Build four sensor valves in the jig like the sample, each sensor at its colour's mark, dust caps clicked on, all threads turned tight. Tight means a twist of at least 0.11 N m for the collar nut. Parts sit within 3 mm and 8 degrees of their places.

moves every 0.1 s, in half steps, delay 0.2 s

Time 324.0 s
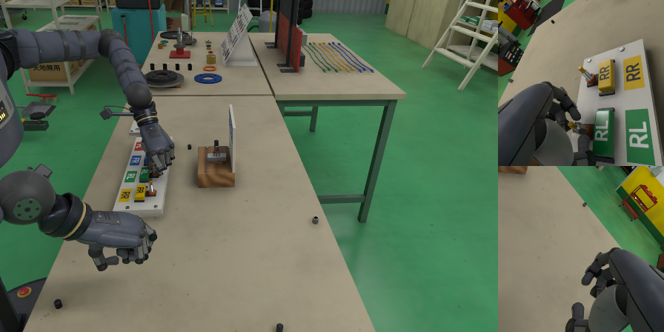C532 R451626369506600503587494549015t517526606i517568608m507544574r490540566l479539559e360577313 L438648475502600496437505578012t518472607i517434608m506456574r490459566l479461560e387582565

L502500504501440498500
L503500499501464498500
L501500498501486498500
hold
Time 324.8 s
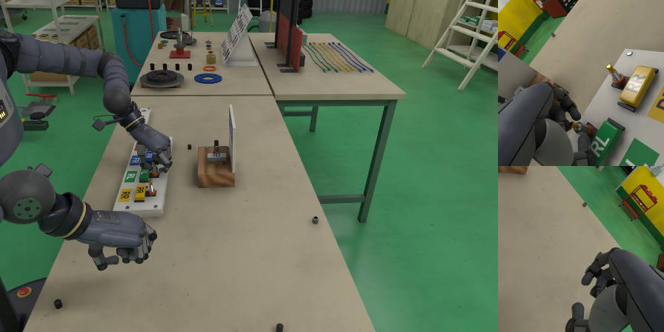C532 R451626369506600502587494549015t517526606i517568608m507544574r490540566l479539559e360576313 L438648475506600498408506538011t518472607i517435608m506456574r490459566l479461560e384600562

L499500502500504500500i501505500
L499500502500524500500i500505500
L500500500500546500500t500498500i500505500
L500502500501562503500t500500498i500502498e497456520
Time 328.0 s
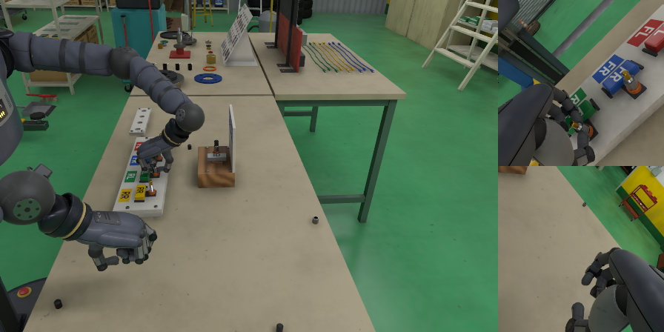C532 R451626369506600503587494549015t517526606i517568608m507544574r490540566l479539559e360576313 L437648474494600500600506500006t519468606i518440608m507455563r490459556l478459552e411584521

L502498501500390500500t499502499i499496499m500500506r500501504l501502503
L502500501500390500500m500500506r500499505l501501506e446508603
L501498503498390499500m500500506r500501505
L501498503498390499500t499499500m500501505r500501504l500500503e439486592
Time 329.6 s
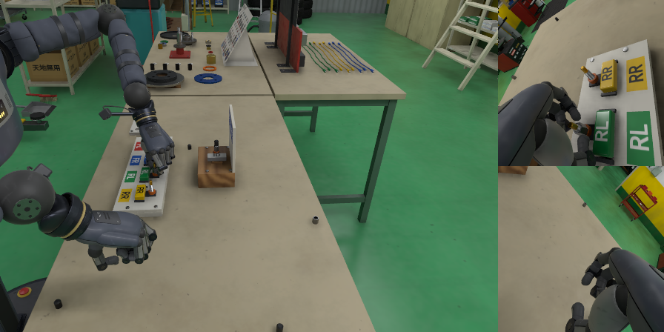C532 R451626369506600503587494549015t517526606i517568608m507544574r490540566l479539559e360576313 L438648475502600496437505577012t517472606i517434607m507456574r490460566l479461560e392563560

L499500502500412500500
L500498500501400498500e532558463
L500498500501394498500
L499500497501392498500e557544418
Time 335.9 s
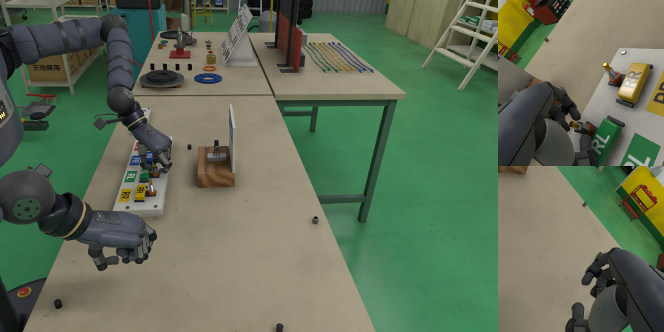C532 R451626369506600503587494549015t517526606i517568608m507544574r490540566l479539559e360576313 L438648476505600498411505545014t519474607i517434608m507456568r490459560l478460555e393569559

Lm500500503r500500502
Lt501498500r500500502l501501503
R505500503t500501500 Lt502499500i500499500l501500502
R514500511
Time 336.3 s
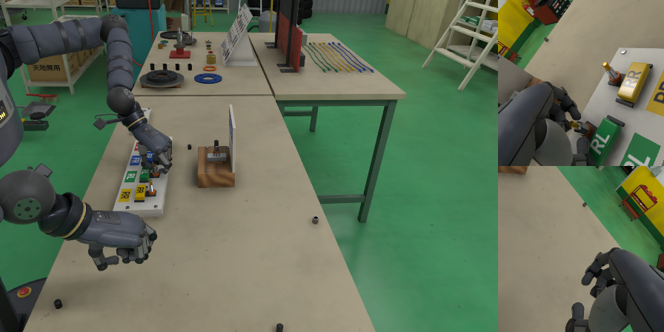C532 R451626369506600503587494549015t517526606i517568608m507544574r490540566l479539559e360576313 L438648476505600498411505545014t515474606i518434608m507456573r490460565l478461558e393570559

R529500522502504501500 L500496500
R548500536502506501500 L500490500
R562500548500508500500 L500478500
R572500558498510499500 L500460500e497466498
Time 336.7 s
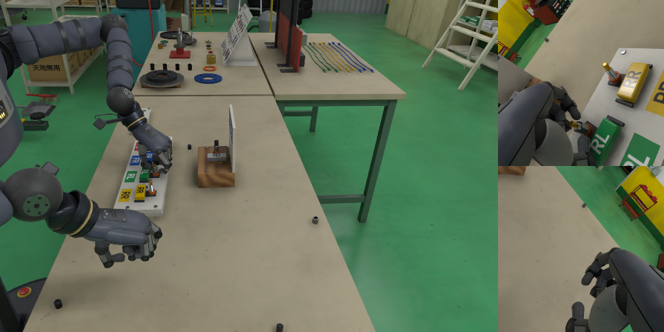C532 R454626371505600503588494548014t517527606i517568608m507544574r490540566l479539559e364576313 L438648476505600498411505545013t517473606i518433608m507456574r490460566l479461560e393569559

R579500562498512499500 L499442506e488450504
R581500563500514500500 L494424517500496500500e474440515
R581500563500514500500 L484422537500492500500e455444531
R581498563500514500500 L473434563500490500500e433454548
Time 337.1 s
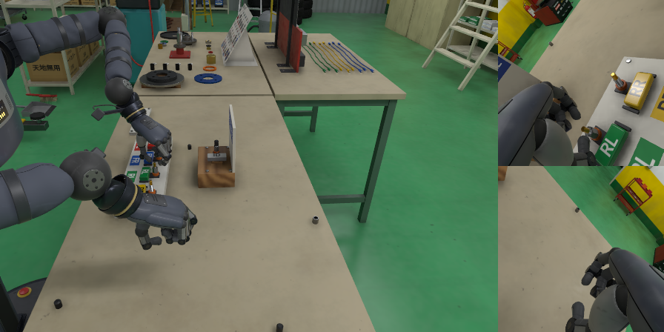C532 R469626383505600502591494541014t517527606i517568608m507544574r490540566l479539559e385574317 L438640476505600498411505545014t517473606i518433608m507456574r490460566l479461560e391563560

R580498565499516497500 L466454582500490500500e414470560
R580498565499516497500e589492566 L462470592499488502500
R581500563501516498500e582492569 L460482595499488502500
R582502562501516498500e578492576 L461490598500488500500
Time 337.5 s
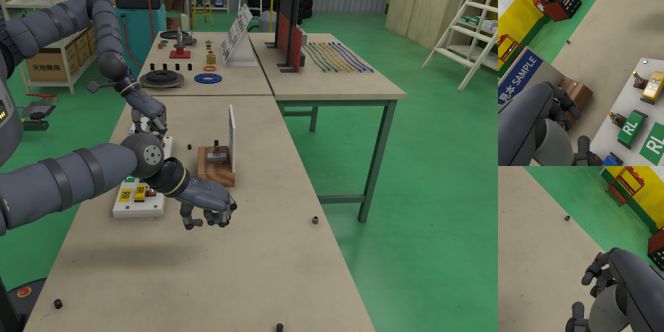C532 R486626396505600502595495531014t517527606i517568608m507544574r490540566l479539559e406573328 L433626488506600498408506539014t517473606i518433608m507456574r490460566l479461560e378553570

R580510561498516499500 L459498597502486501500
R580514561498516499500 L460500595502484501500
R578522560499516497500 L460500595502484501500e384552532
R577530559501514498500 L461500598502486501500
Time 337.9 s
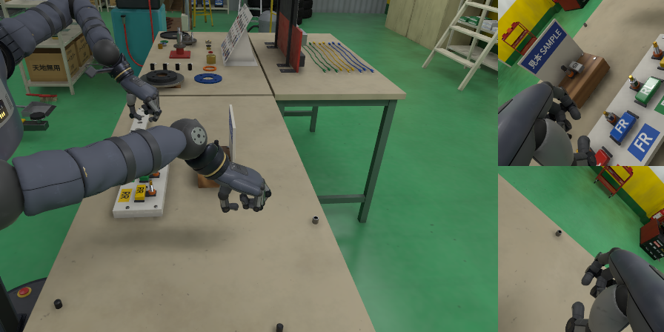C532 R504627410505600501598495520014t517527606i517568608m507544574r490540566l479539559e423572344 L425624509506600498405506530014t517473606i518433608m507456574r490460566l479461560e355556582

R570538554501512498500 L459500597499486502500
R561540546499508497500 L459500597500484500500
R549538535498506499500 L459500597502484501500
R533530523 L459500597502486501500
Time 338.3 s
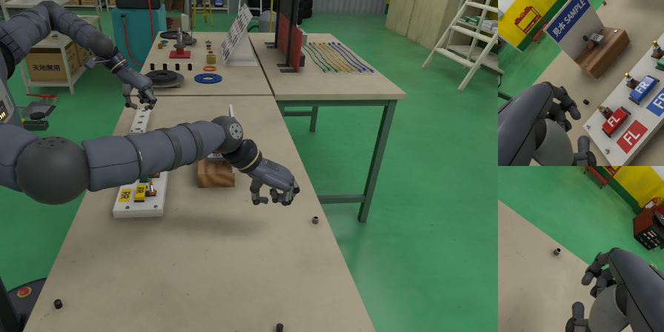C532 R521635424505600501599495509014t517527606i517568608m507544574r490540566l479539559e437577368 L415624532506600498402506518014t517473606i518433608m507456574r490460566l479461560e322571587

R519520511501504498500 L462502596500488500500
R508510502 L460506595502488501500
L462508592502490501500e435540472
L466510582500492500500e448536473
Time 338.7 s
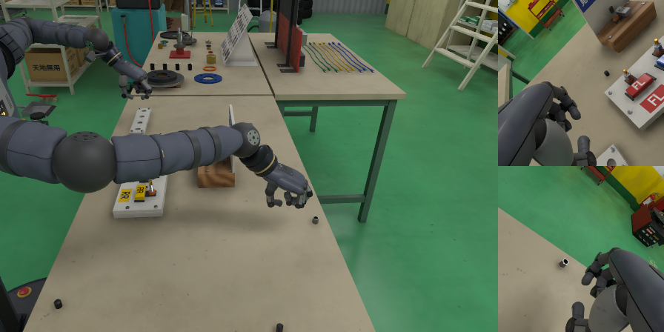C532 R528640428505600500600495506014t517527606i517568608m507544574r490540566l479539559e439580376 L407624553506600499400506508014t517473606i518433608m507456574r490460566l479461560e303581582

L473510568500494500500e464530478
L480508549502496501500
L489504529
L495502511
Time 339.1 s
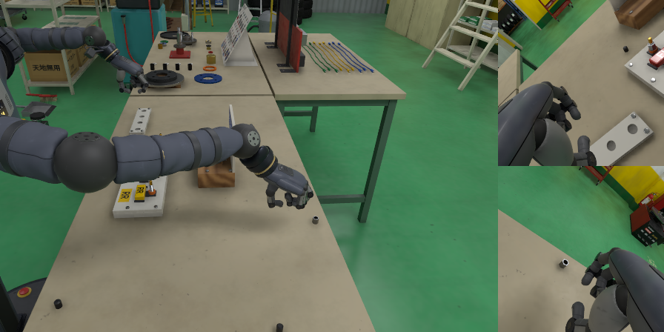C532 R528640428506600501600494506014t517527606i517568608m507544574r490540566l479539559e439580376 L401626568506600500400506502014t517473606i518433608m507456574r490460566l479461560e295587578

hold
hold
B504500500
B515500500
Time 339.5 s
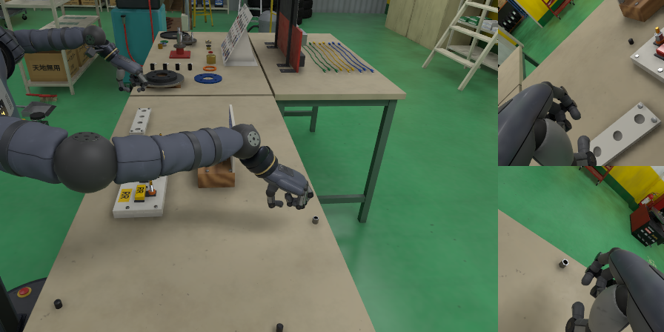C532 R528640428506600501600494506014t517527606i517568608m507544574r490540566l479539559e439580376 L399627572506600500400506502014t517473606i518433608m507456574r490460566l479461560e293588577

B531500500
B541500501
B541500501
B531500501
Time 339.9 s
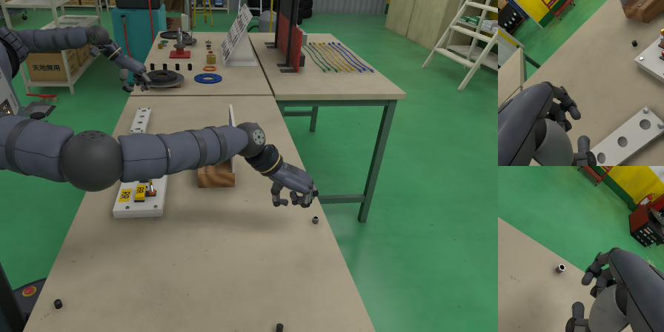C532 R533639429506600501600493506014t517527606i517568608m507544574r490540566l479539559e445580377 L405626573506600501400506502014t517473606i518433608m507456574r490460566l479461560e300588578

B515500501
hold
hold
hold
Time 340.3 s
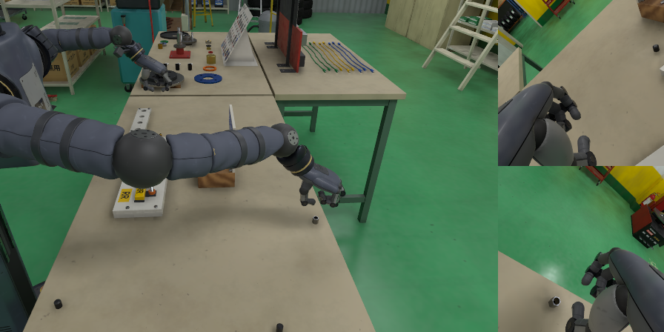C532 R548642433505600500600495506014t517527606i517568608m507544574r490540566l479539559e458580380 L420627577505600500400505502014t517473606i518433608m507456574r490460566l479461560e312588582

hold
hold
hold
hold
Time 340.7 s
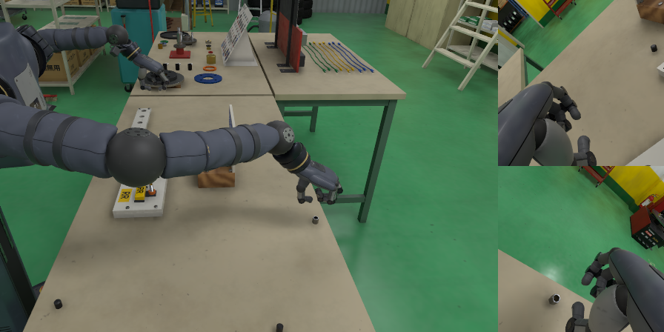C532 R547641433506600501600494506014t517527606i517568608m507544574r490540566l479539559e457580380 L418627577505600500400505502014t517473606i518433608m507456574r490460566l479461560e312588582

hold
hold
R506508501
R506514501
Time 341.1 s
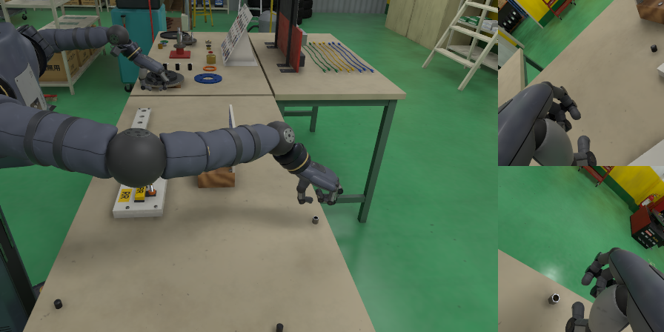C532 R546640432506600501600494506014t517527606i517568608m507544574r490540566l479539559e457580380 L418626576506600500400506502014t517473606i518433608m507456574r490460566l479461560e312588582

R503524502
R501532503
R502532501
R502524501
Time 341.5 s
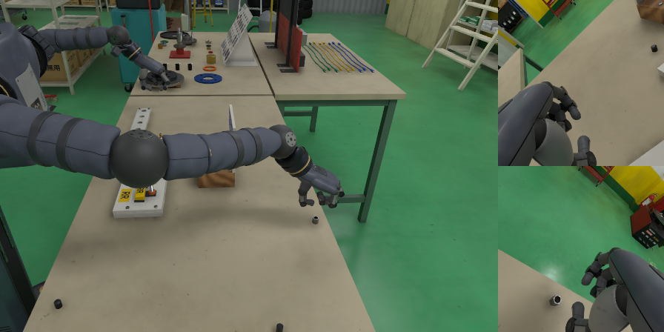C532 R547643433506600501600494506014t517527606i517568608m507544574r490540566l479539559e458581382 L418626576506600500400505502014t517473606i518433608m507456574r490460566l479461560e312588582

hold
hold
hold
hold
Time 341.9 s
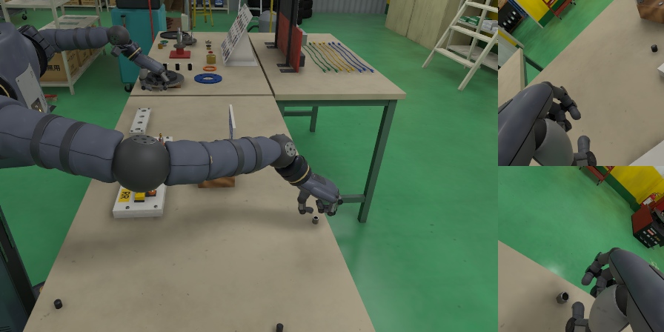C532 R548648433506600501600494506014t517527606i517568608m507544574r490540566l479539559e458584383 L418627576505600500400505502014t517473606i518433608m507456574r490460566l479461560e312588582

R501514505500480500500
R501530510500462500500
R502534508500462500500
R502530508500470500500
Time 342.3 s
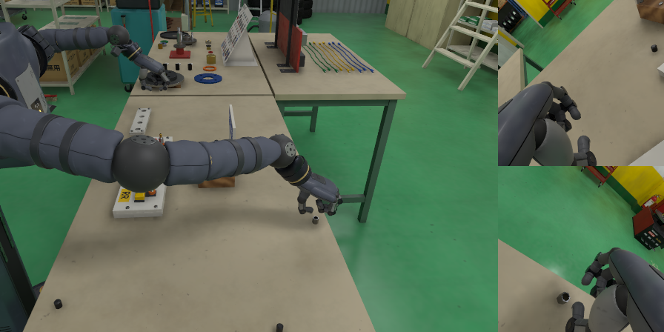C532 R548649434506600501599494511014t517527606i517568608m507544574r490540566l479539559e457585383 L418627577506600500400505502014t517473606i518433608m507456574r490460566l479461560e312588582

R501524505500484500500
R499522502
R499512502
hold
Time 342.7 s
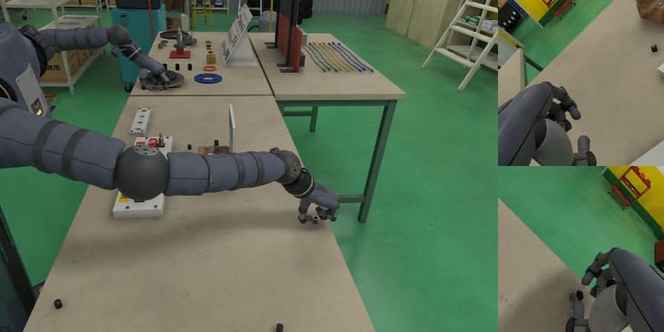C532 R548656435505600502594495533014t517527606i517568608m507544574r490540566l479539559e457590384 L418626576505600500400505502014t517473606i518433608m507456574r490460566l479461560e312588582

R500500500
hold
Rt500504500i500496500
Ri500495500
Rt500504500i500495500
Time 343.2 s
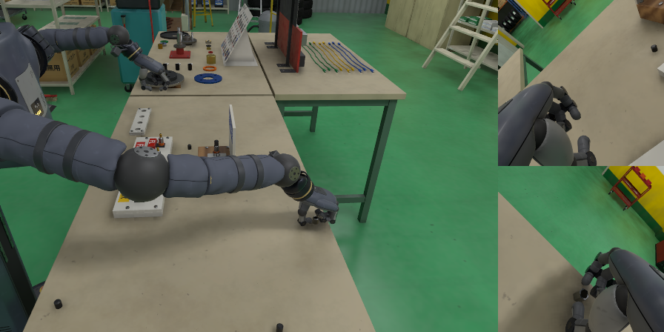C532 R548657436505600502594495533014t517527606i517567608m507544574r490540566l479539559e457591385 L418627577505600500400505502014t517473606i518433608m507456574r490460566l479461560e312588582

Ri500495500
Rt500502500i500495500
Rt500502500i500495500
Rt500503500i500495500
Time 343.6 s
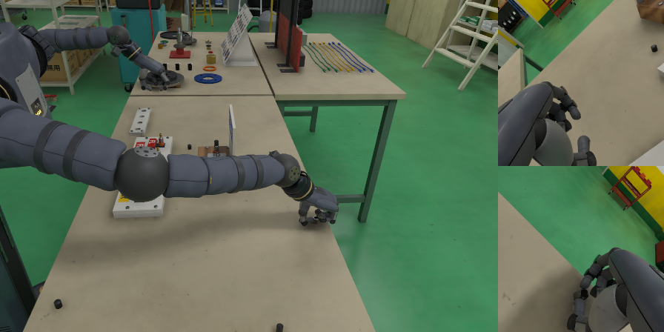C532 R548657435505600502594495533006t517531606i518561608m507544574r490540566l479539559e457591385 L418627576505600500400505502014t517473606i518433608m507456574r490460566l479461560e312588582

Rt500499499i500499499
Rt501501499i501498498m500500499r500500499
Rt501504498i501496497m500500497r500500497l500500498
R498498499t501506498i501495498l501500497
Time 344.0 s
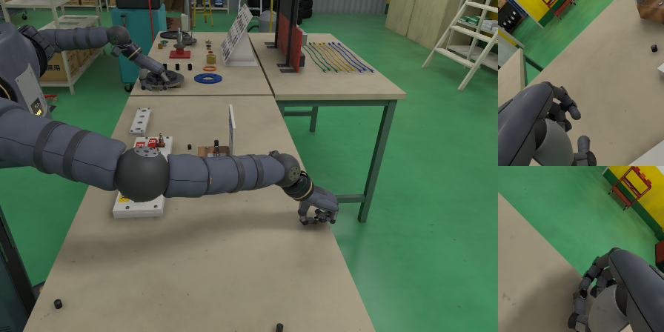C532 R548657436505600502594495533004t517532606i518558608m507544574r490540566l479539559e457591385 L418627577505600500400505502014t517473606i518433608m507456574r490460566l479461560e312588582

R498490499t500506498i501494498m500500497r500500497
R501480498i501493497m500500497r500500497l501501497
R500468500500508500500m500500497r500500497e502476492
R500456500500518500500m500500497r500500497l500500498e504466493
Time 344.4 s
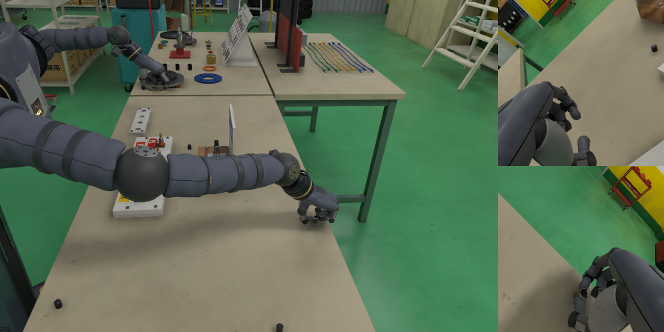C532 R548656435505600502594495533003t518533606i519558608m507544570r490540563l479539556e457590384 L418627576505600500400505502014t517473606i518433608m507456574r490460566l479461560e312588582

R499440497500528500500t500506497m500500497r500500497l500500498
R497434493500534500500
R493450489500528500500m500500497r500501498l500501498
R491472485500518500500
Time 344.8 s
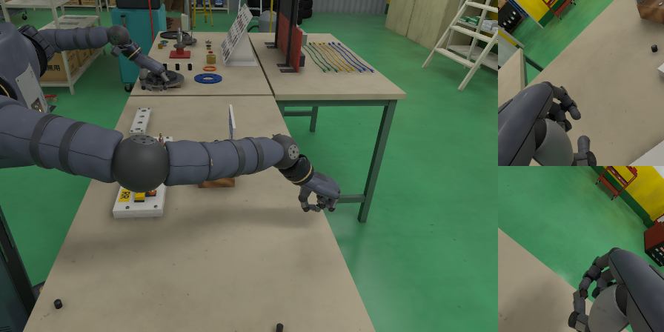C532 R548646435506600501598494518003t518533606i518558608m507544566r490540559l479539553e457584383 L418626577505600500400505502014t517473606i518433608m507456574r490460566l479461560e312588582

R494490487
Rm500501498r499501499l500501499
hold
hold
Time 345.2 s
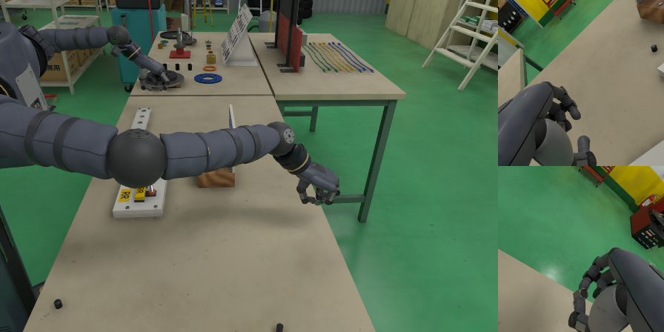C532 R546640432506600501600494506003t518533606i518558608m507544564r490541558l479540552e457580380 L418626576505600500400505502014t517473606i518433608m507456574r490460566l479461560e312588582

Rr500501499l500501499
B499500500
B490500500
B475500500
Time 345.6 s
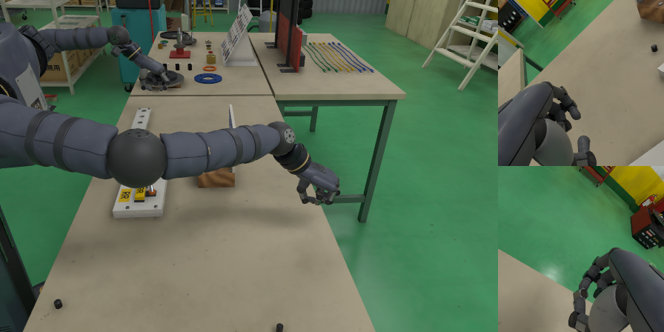C532 R546640432506600501600494507003t518533606i518558608m507545563r490542556l478542551e457580380 L418627577505600500400505502014t517473606i518433608m507456574r490460566l479461560e312588582

B462500500
B457500500
B462500500
B476500500
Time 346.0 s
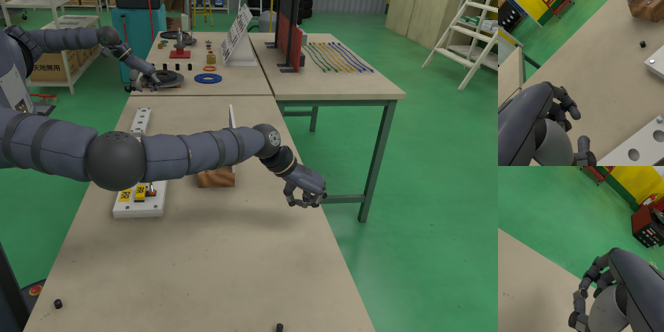C532 R535640430505600501600495507003t518533606i518558608m507545563r490542556l478542551e448580378 L407627574505600500400505502014t517473606i518433608m507456574r490460566l479461560e303588579

hold
hold
hold
hold
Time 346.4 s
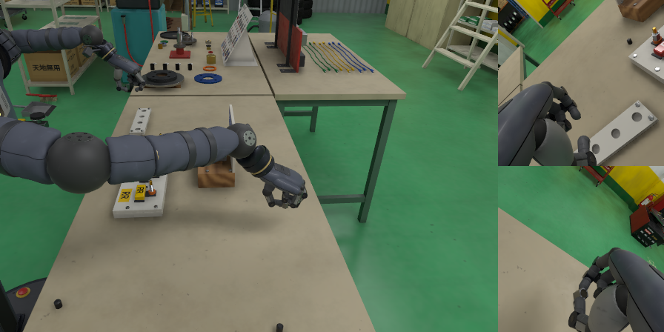C532 R527640427506600501600494507003t518533606i518558608m507545562r490542556l478542551e438580375 L398626572506600501400506502014t517473606i518433608m507456574r490460566l479461560e292588576

hold
hold
hold
hold
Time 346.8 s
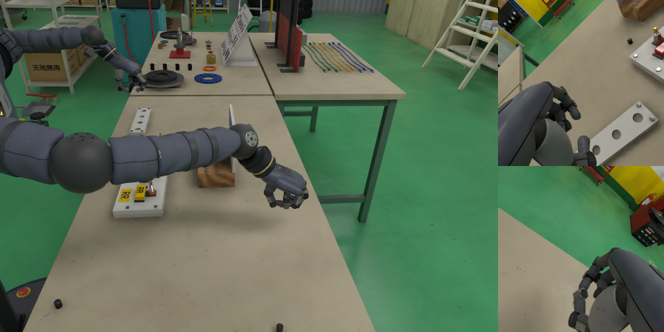C532 R527640428506600501600494507003t518533606i518558608m507545562r490542556l478542551e438580375 L398626572506600500400506502014t517473606i518433608m507456574r490460566l479461560e293588577

hold
hold
R486494503
R474488508500498500500
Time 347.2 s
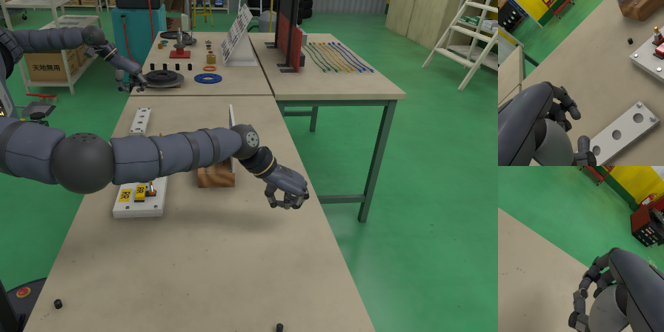C532 R527640428506600501600494507003t518533606i518558608m507545563r490542556l478542551e438580375 L399626572505600500400505502014t517473606i518433608m507456574r490460566l479461560e293588577

R455482512500496500500
R434478516500494500500
R416478522500492500500
R405480524500490500500e483484455
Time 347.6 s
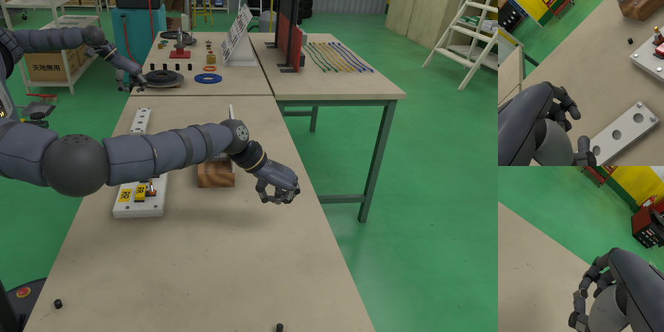C532 R520637430506600501599494509003t518533606i518558608m507545562r490542556l478542551e437578371 L399627572505600500400505502014t517473606i518433608m507456574r490460566l479461560e293588577

R402486527499488502500e485484463
R399494527499486502500e484490465
R399500527501486503500e488496474
R399500527501486503500
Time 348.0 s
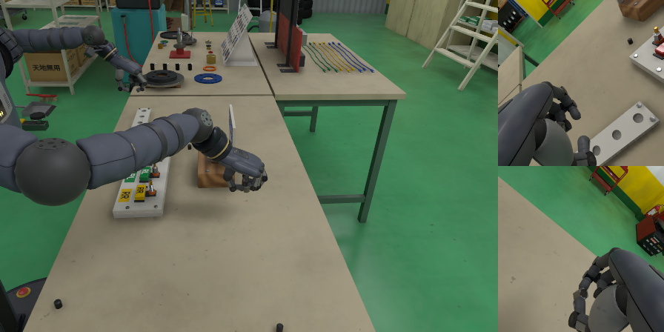C532 R500634435507600501598493516003t518533606i518558608m507545562r490542556l478542551e433575361 L399626572505600500400505502014t517473606i518433608m507456574r490460566l479461560e293587577

R399500527499486502500
R399502527499486502500
R401502528499486502500e497502493
R401502528499486502500e501496498
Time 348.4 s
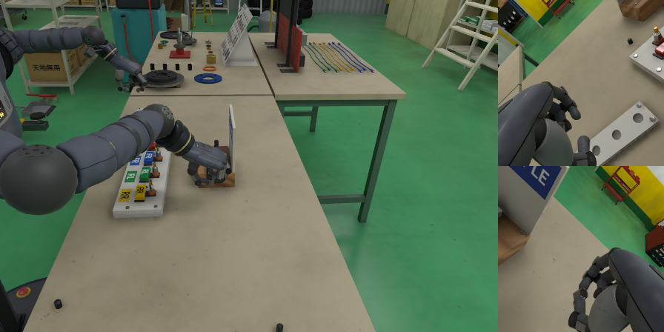C532 R478634441506600501596493526003t518533606i518558608m507545562r490542556l478542551e431575356 L399626572505600500400505502014t517473606i518433608m507456574r490460566l479461560e293588577

R401504528500486500500e504502509
R402508527500488500500e507506511
R410510525501492503500
R422514520501494503500
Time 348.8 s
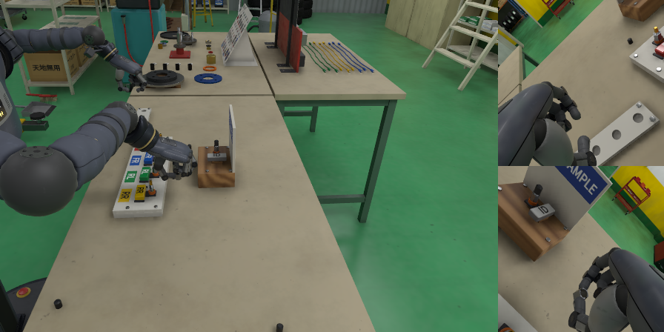C532 R457634447507600502593493536003t518533606i518558608m507545562r490542556l478542551e431576356 L399626572505600500400505502014t517473606i518433608m507456574r490460566l479461560e293587577

R443510517499494502500
R464508509
R484504504
R495502501
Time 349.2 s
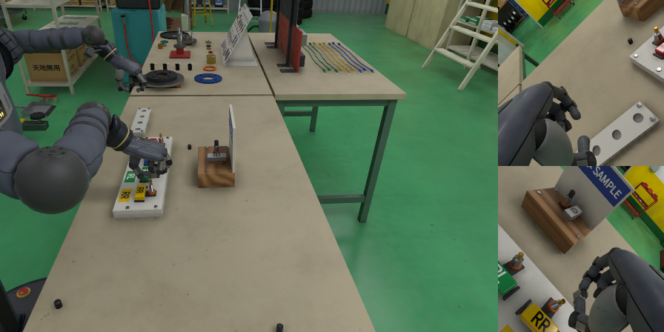C532 R442636451506600502591494540003t518533606i518558608m507545562r490542556l478542551e433578360 L399626572505600500400505502014t517473606i518433608m507456574r490460566l479461560e293588577

hold
hold
R498510503
R494520506502500501500
R495522504
